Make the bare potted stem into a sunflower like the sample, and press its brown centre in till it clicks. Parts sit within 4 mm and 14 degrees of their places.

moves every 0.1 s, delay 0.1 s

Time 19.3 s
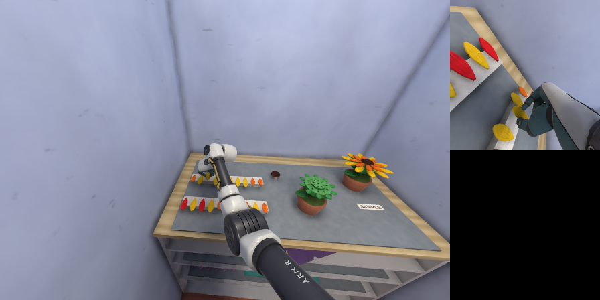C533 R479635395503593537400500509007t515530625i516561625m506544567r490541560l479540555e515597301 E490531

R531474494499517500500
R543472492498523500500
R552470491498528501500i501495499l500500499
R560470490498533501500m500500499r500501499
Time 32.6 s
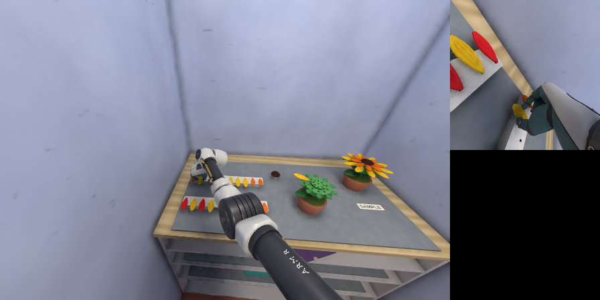C533 R469644397502593537400500505009t515530625i515565626m507543574r490540566l478539559e512586305 E490531

hold
Rt500509498i501490498m500500497l501500497
R500498498m500500497r500500497
R500495498m500500497l500500498
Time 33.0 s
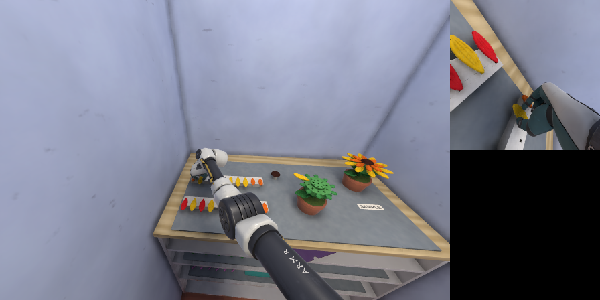C533 R469644397502593537400500505007t515531625i515563626m507543572r491540563l479539557e512586305 E490531

R500491498
R499485499t501508498m500500497r499501498l500501498
R499482498
R499481498
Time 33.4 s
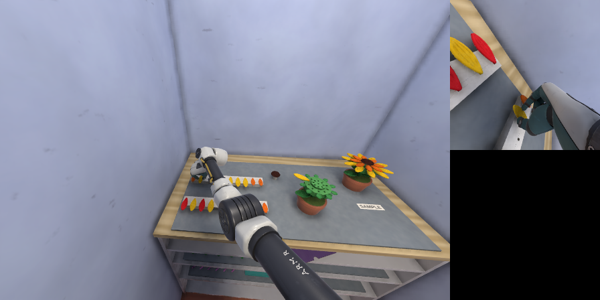C533 R469642397502593537400500505006t514532625i515562626m507543568r490540561l479540555e512587304 E490531

R500482498
R503480500500502500500t502506498i501495498r500501499
R507478501499505500500t502506499r500501500
R517476504498511500500m500500501l500500501
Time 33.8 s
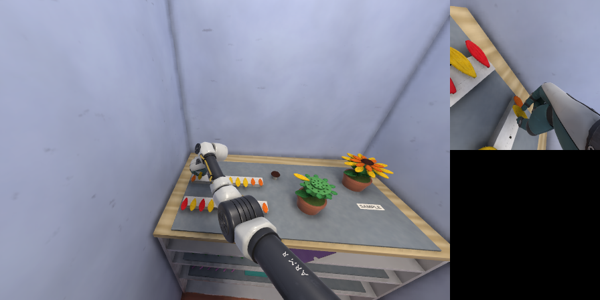C533 R469635397502593537400500506005t514532624i515561626m507544567r490541560l479540554e511588304 E490531

R527474507497517500500
R539472509496525500500
R548471509495531501500
R557471508495536502500
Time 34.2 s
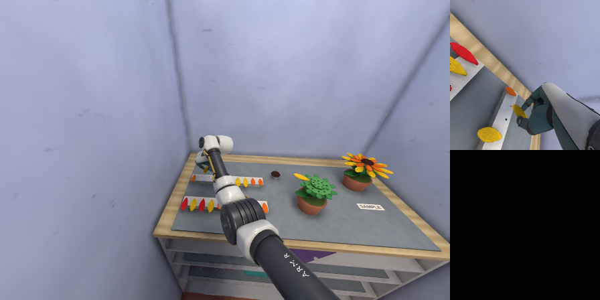C533 R479626400509594532404500527005t515532625i516562626m507544568r490541560l478540555e513591303 E490531

R562472506496539502500
R564474504496542502500
R564476502497542502500
R565478499498542502500
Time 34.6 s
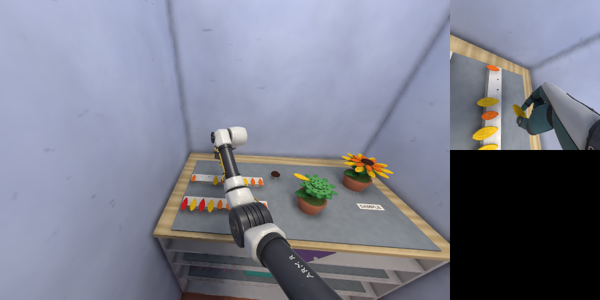C533 R500617402519596521425500566005t515532625i516562626m507544568r490541560l478540555e519595304 E490531

R564480497499542502500t500506498i501494499
R564481494499542502500t500507498i501493498
R565482492499542501500m500501499l501500499
R565484489500542501500r500500499
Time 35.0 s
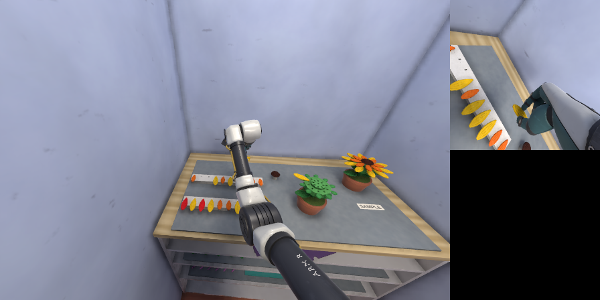C533 R529608401522597504479501598005t515533625i516562626m507544568r490541560l478540555e526596305 E490531

R564486487500542501500
R563488484500542500500
R563489482500542500500
R562491480499542499500
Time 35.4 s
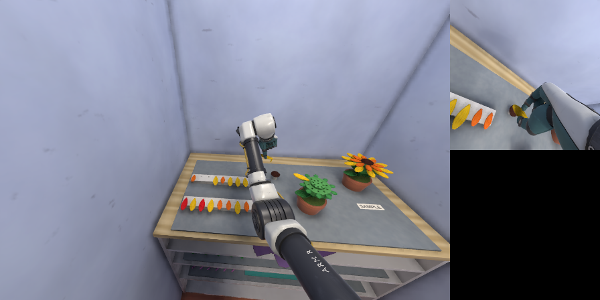C533 R554603396519598492535501594005t515533625i516561626m507544567r490541559l479540554e535595308 E490531

R561493478499541499500
R556496477499537498500
R551498477499534498500
R543500478499529498500
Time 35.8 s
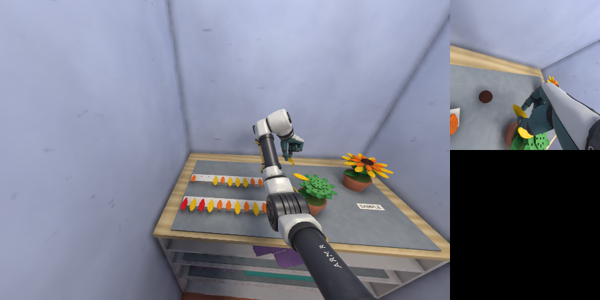C533 R575601389513598483575501566005t515533625i516561626m507544567r490541559l479540554e545591311 E490531

R536502480499525499500t501506499i501494499
R528505482498519499500t501505499i501495499
R520507486498514499500m499499501r500500501l500500501
R511508491499508499500
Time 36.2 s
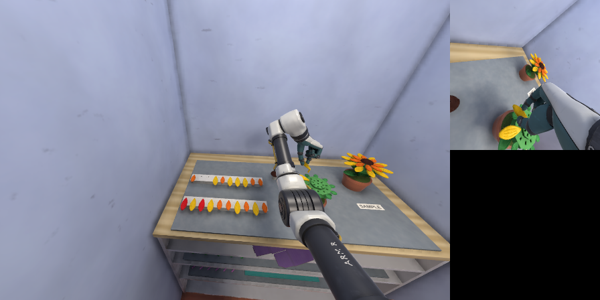C533 R593603380507597478595500530005t515533625i516561626m507544567r490541559l479540554e553588311 E490531

R504507496
hold
R498500499500500500500
hold
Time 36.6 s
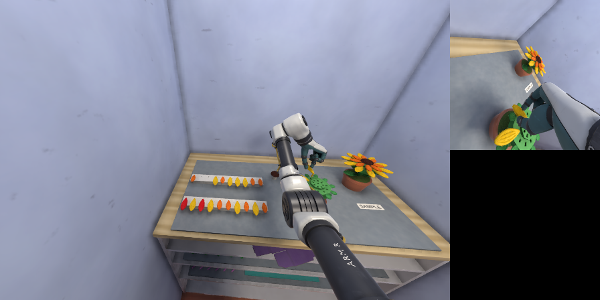C533 R596606378506597476597500523005t515533625i516561626m506543568r490541560l478540555e554589311 E490531

hold
hold
R499499499
R499501499500499500500
R499503499500498500500
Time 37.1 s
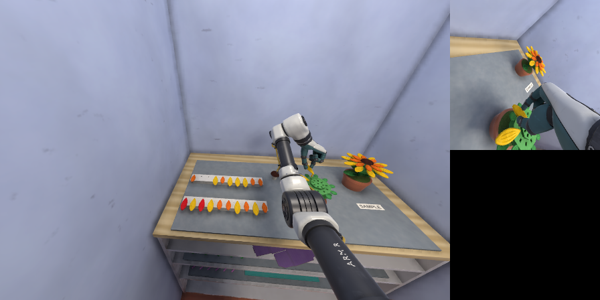C533 R596606378506597476597500523005t515533625i516561626m506543568r490541560l478540555e554589311 E490531

R499504499500498500500
R499504499500498500500
R499504499
R499504499
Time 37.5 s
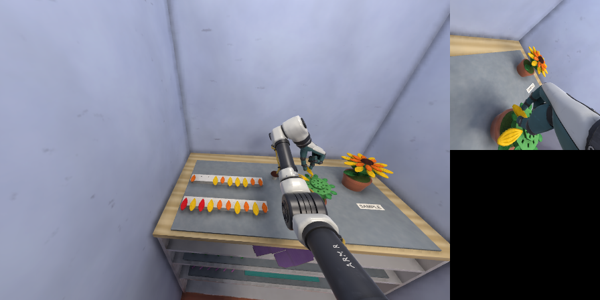C533 R596608378506597476597500526005t515533625i516561626m506543568r490541560l478540555e554590310 E490531

R499504499
R499504498
R499504498
R499504498
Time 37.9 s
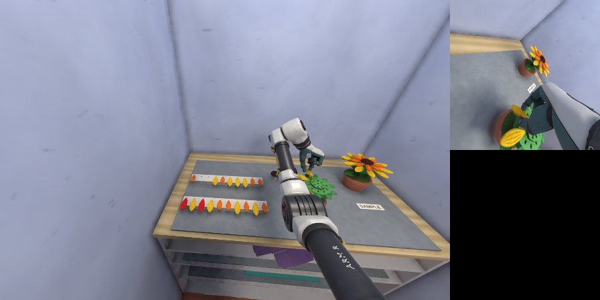C533 R596611378506597476596500526005t515533625i516561626m506543568r490541560l478540555e554591310 E490531

R500504498
R499504498
R499504498
R499503499
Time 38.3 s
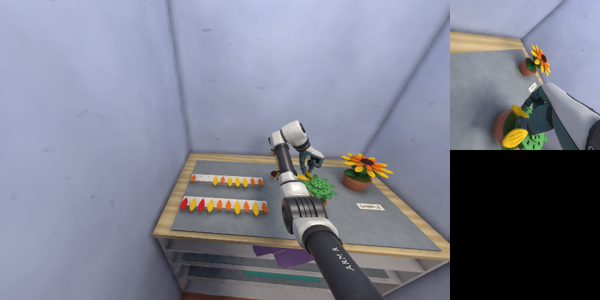C533 R596613378506597476597500526005t515533625i516561626m506543568r490541560l478540555e555593309 E490531

hold
hold
hold
Rt501503499i500497499
Rt501500500i500499500
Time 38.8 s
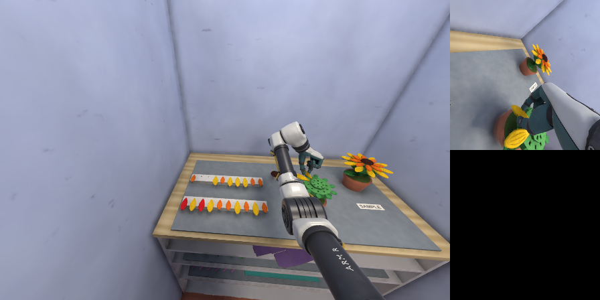C533 R596614378506597476597500526005t515533625i516561626m506543568r490541560l478540555e555593309 E490531

Rt500498500i500502500
Rt500496500i500504500
Rt500491499i500510499m500500502r500500501l500500501
R499498498i499508499r500500502l500499502
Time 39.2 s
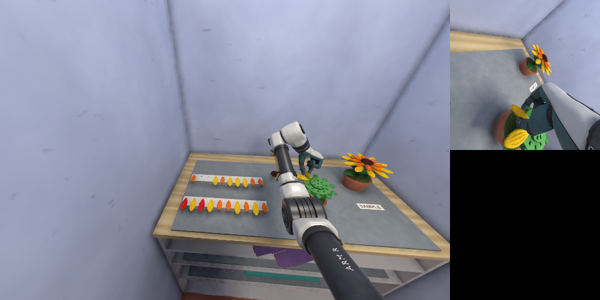C533 R596614378506597476597500526008t516530625i516563626m506544568r490541560l478540555e555593309 E490531

Rt499495500i499505500m500501503r500500503l501498503
Ri499500500m500500502l501499503
R499495499m500500502r500500502
R499491499t500501500m500500502r500500502l500500502
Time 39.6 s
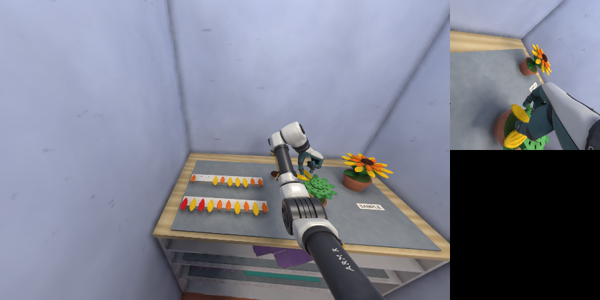C533 R596614378506597476597500526020t515523624i515571626m506544570r490541563l479539558e555593309 E490531

R497484500501500500500m500500502
R494478501502501500500m500500502l500500501
R484479506505502501500m500500502r500499501
R470487512509504502500
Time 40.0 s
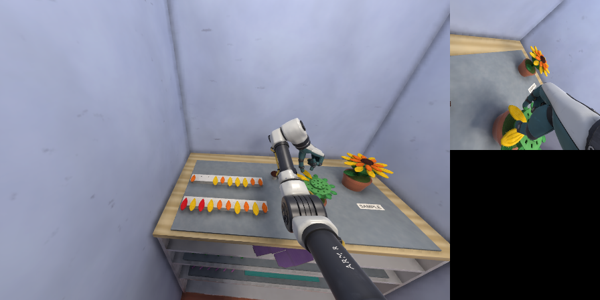C533 R595609379506597477597500526019t515523625i515571625m506543573r490541565l479539559e554591310 E490531

R455499517513505502500
R444509518515507502500
R438517515516508503500
R436522512516508503500
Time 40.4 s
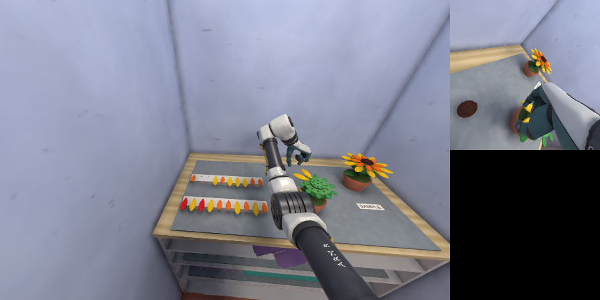C533 R580608386502600492598499519018t515524625i515571625m506543574r490540566l479539560e545591311 E490531

R435525509516508502500
R436527506515508501500
R439528504514507501500
R445528501512506501500
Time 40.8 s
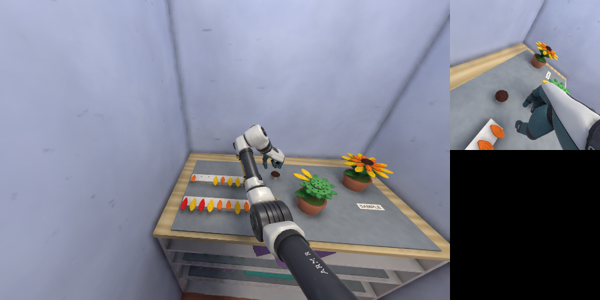C533 R555618391500599513600499508018t515524625i515571625m506543574r490540566l479539560e531597306 E490531

R453526499510505501500
R461523498508505501500
R469521498506504501500
R478519498505503501500
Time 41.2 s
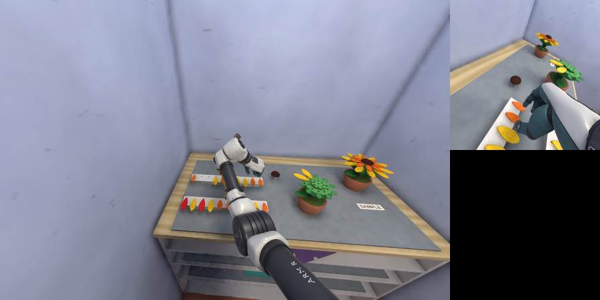C533 R536629392500596527600499500018t515524625i515571625m506543574r490540566l479539560e520600301 E490531

R487516498
R493512497
R498506498
hold
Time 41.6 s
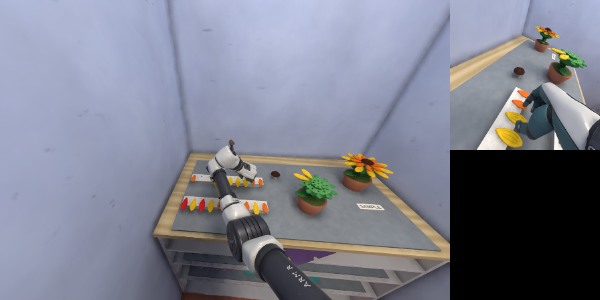C533 R530636392500595531600500498018t515524625i515571625m506543574r490540566l479539560e517602299 E490531

R500499499
hold
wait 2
R499502500500501499500t500504499i500497499
R499506500500502499500t501506499i501494499m500500498r500500498l500501498
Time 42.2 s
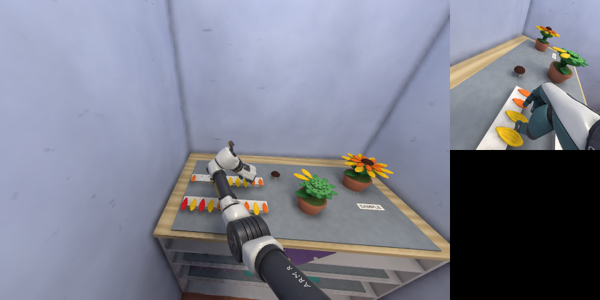C533 R530637392500595531600500498018t515524625i515571625m506543574r490540566l479539560e517602299 E490531

R499510500501502500500t500502500i500498500m500500501r499500500l501500500
R499511499501502500500t500504499i500496499m500500498r500500498l500500498
R499511499t499497501i499502501m500500502r500500501l500500501
R499508499l500500501
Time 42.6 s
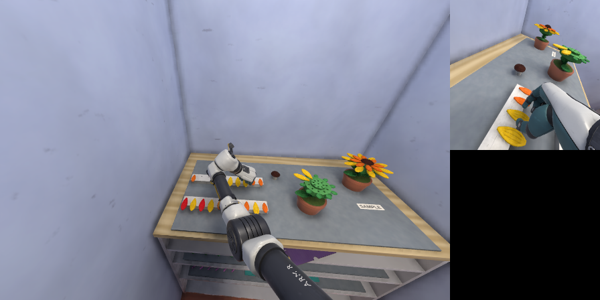C533 R530641392502595531600500495012t515528624i515567625m506543573r490540565l479539559e517601299 E490531

R500505499t500497501
R500503499r500500501
hold
hold
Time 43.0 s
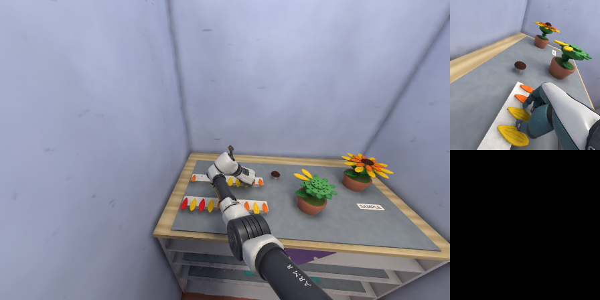C533 R530644392502595531600500495016t515525625i515569626m506543574r490540566l479539560e517601299 E490531

hold
Rt500506500i500493500
hold
Rt500506500i501493500
Rt500501499i501496499
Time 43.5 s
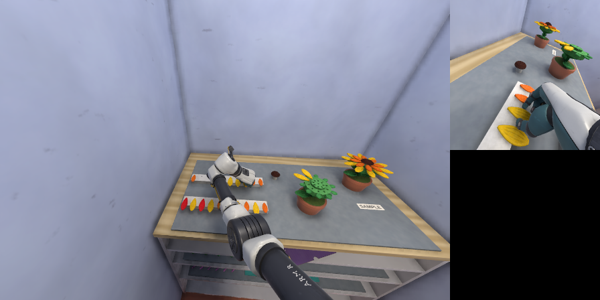C533 R530644392502595531600500495010t515529625i515565626m506543574r490540566l479539560e517601299 E490531

Rt500505498i501493498m500500498r500500499l500500499
Rt501507498i501492498m500500497r500500497l501500497
Rm500500497
Ri501494498m500500497r500500497
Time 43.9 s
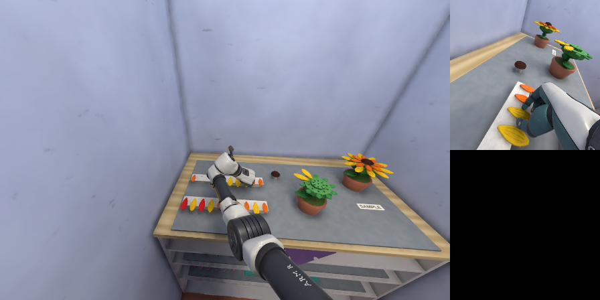C533 R530644392502595531600500495008t515529624i515563626m506543573r490540565l479539559e517601299 E490531

R499497498m500500497r500500497l500500498
R499494498m500500497l500500498
R499490499
R499486499m500500497r500501498l500501498
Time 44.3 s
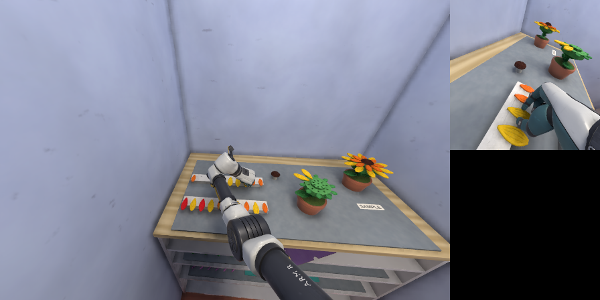C533 R530644392502595531600500495007t515530624i516562625m506543569r490540561l479539556e517601299 E490531

R499483499
R499482498
R500481499
R502479499500498500500
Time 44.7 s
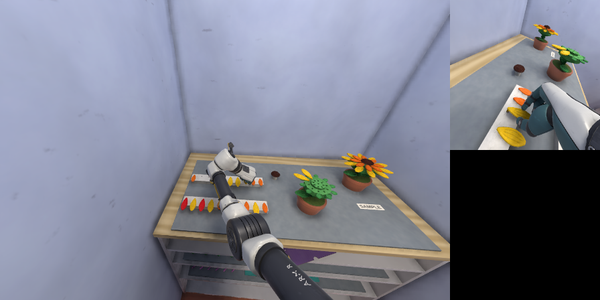C533 R530639392502595531600500495007t515531624i516562625m507543567r490541560l479540554e517601299 E490531

R507478500499496500500
R516475500499491500500
R525473500498485501500
R536469499498477501500
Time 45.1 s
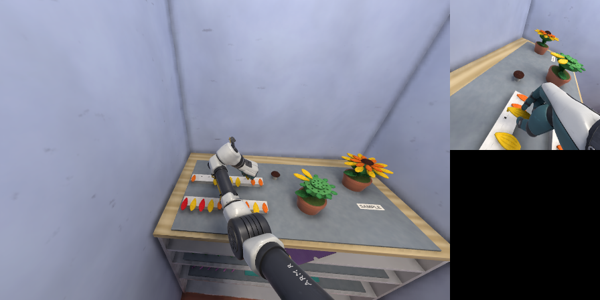C533 R533631393500595530600500500007t515531624i516561625m507543567r490541559l479540554e518601300 E490531

R545466498497471501500
R554465496497466500500
R559464495496462500500
R560467493497459499500
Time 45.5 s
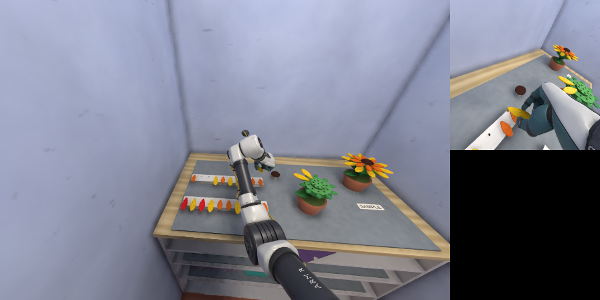C533 R549619392488596525593502536006t516531624i516561625m507543567r490541559l479540554e531608299 E490531

R559470491497458498500
R557474489498458497500
R555476487498459498500
R554480485499459498500
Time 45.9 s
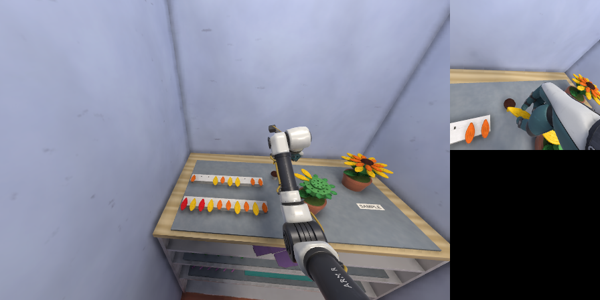C533 R572608389480597512561503579006t516531624i516561625m507543567r490541559l479540554e560608299 E490531

R553482483499458498500
R551487481500459498500
R548489480501460499500
R544494479502464500500
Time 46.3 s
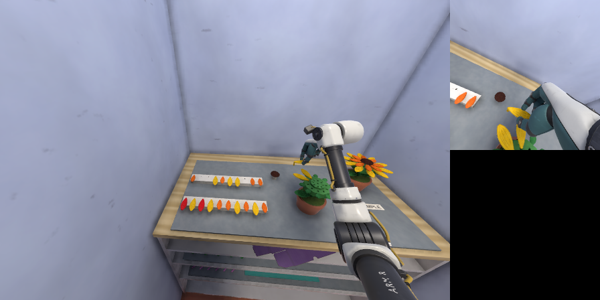C533 R593601383481598499510503599006t516531624i516561625m507543567r490541559l479540554e588597293 E490531

R538497480502467500500
R531500481502472500500
R524503483502477500500
R518507486501482500500
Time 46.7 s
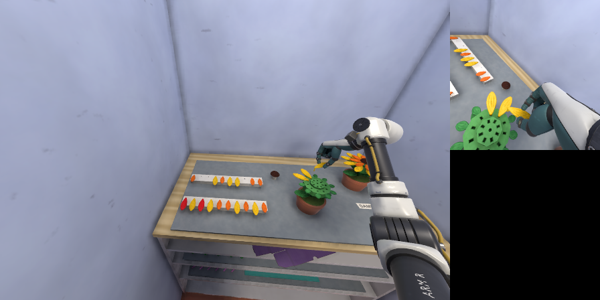C533 R609600375484598493465501594006t516531624i516561625m507543567r490541559l479540554e600586289 E490531

R512509488501487500500
R506510492
R502508495500497500500
hold
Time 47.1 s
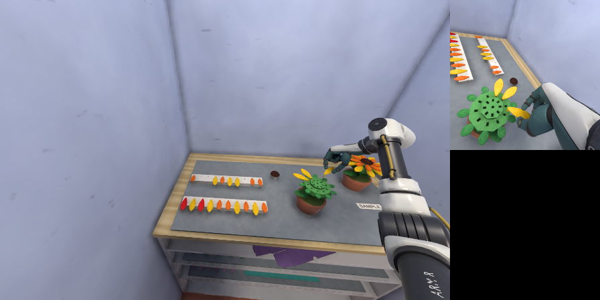C533 R615604371485598491448500585006t516531624i516561625m507543567r490541559l479540554e602583289 E490531

R498500499
Rt501506498i500496499m500501500r500501499
hold
hold
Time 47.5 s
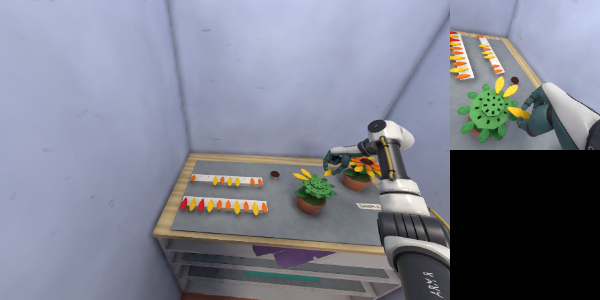C533 R615606371485598491447500585006t516531624i516561625m507543566r490541559l479540554e601583289 E490531

hold
hold
R498497498
hold
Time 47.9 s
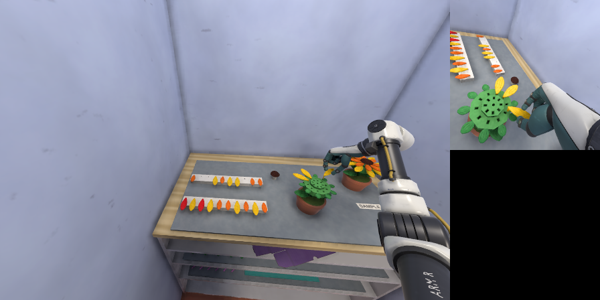C533 R615606371485598491447500585006t516532624i515562625m507544566r490542559l479540554e601583289 E490531

hold
Rt501504499
hold
hold
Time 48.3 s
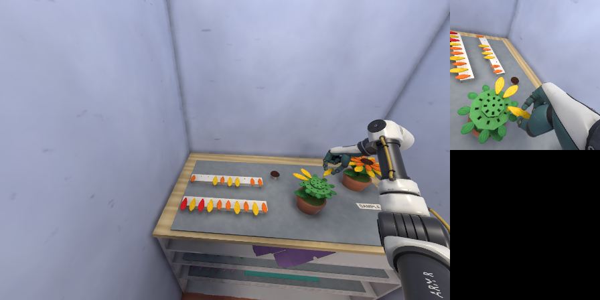C533 R615605371485598491447500585006t516532624i515562625m507544566r490542559l479540554e602583289 E490531

R499500498
R500502498
R500504498500499500500
R500504498
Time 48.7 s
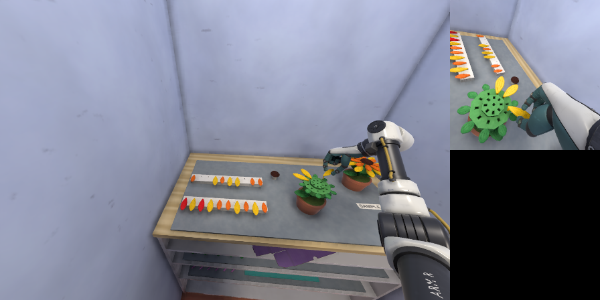C533 R615606371485598491447500585006t517532624i515562625m507544566r490542559l479540554e602583289 E490531

R499504499501498500500
R499504499
R498504498
R498504498t499504499i501495499
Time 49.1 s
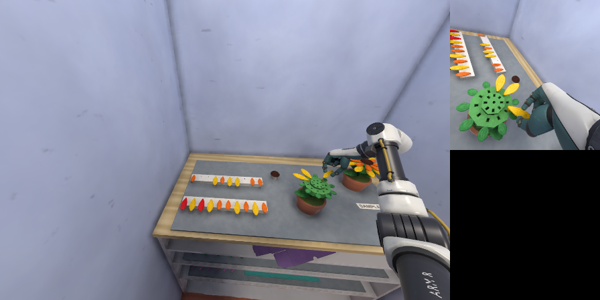C533 R615609371485598491446499584006t517532624i515562625m507544566r490542559l479540554e601584289 E490531

R499505498
R499505498
R499504498
R499503498500500499500
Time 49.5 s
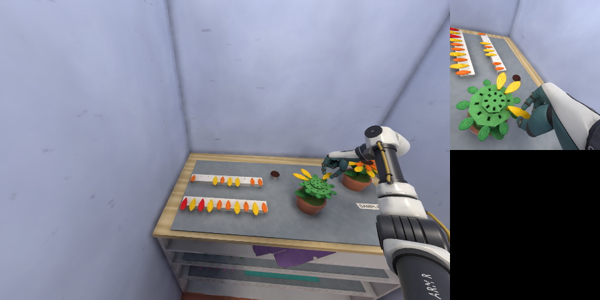C533 R615612371485598491445499584006t516532624i516562625m507544566r490542559l479540554e601585288 E490531

R499503498
R498504498
R498504498
R498503498
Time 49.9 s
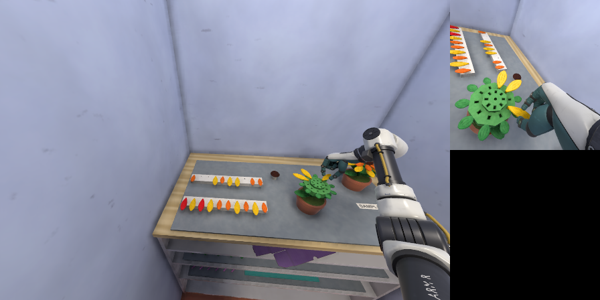C533 R615614371486599491446500584006t516532624i516562625m507544566r490542559l479540554e601586288 E490531

hold
hold
hold
Rt500502499i500497499
Rt500501500i500499500
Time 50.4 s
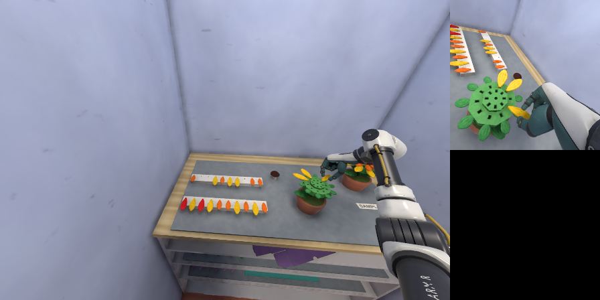C533 R615615371486599491445500584006t516532624i516562625m507544566r490542559l479540554e601586288 E490531

Rt500498500i500502500
Rt500496500i500504500
Rt500493500i500508500m500500502r500500501l500500501
Rt500493500m500499503r500498503l500499503
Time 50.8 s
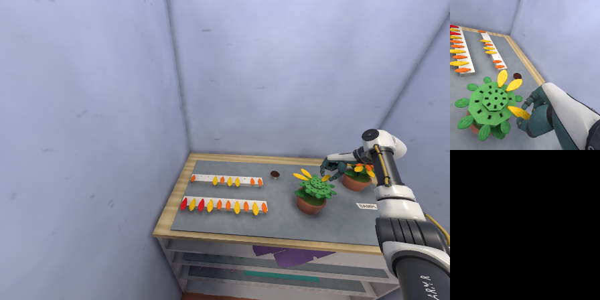C533 R615615371486599491445500584009t515530624i516564625m507544566r490542559l479540554e601586288 E490531

Rt500496501m500499504r500498504l500499504
R499498498m500500505l500499504
R499496498m500500504r500500502l500500502
R499491498r500500502l501500502
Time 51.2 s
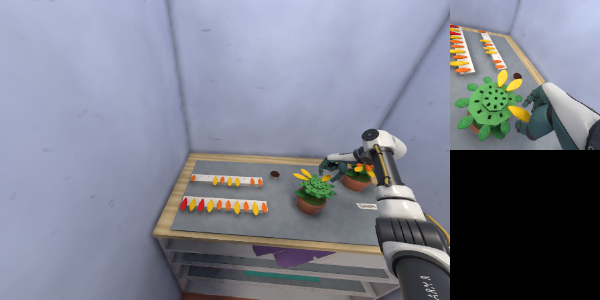C533 R615615371486599491445500584019t515523624i516571626m507543571r490540562l478539557e601586288 E490531

R496484499m500500502r500500502
R491477500501498499500r500500502
R479475503501494498500
R462479508503489497500
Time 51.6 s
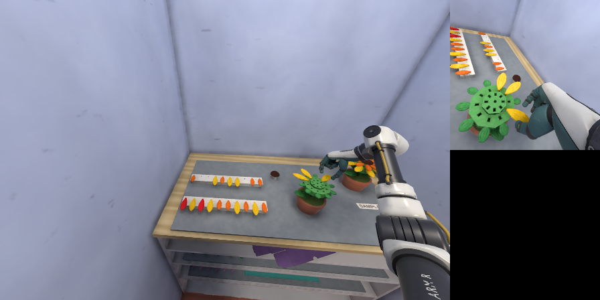C533 R614610371486599491445500583019t515524625i516571626m507543574r490540565l479539559e601585289 E490531

R445488513504485496500
R434497515505482495500r500500501
R427503516505481495500
R425507515506481495500
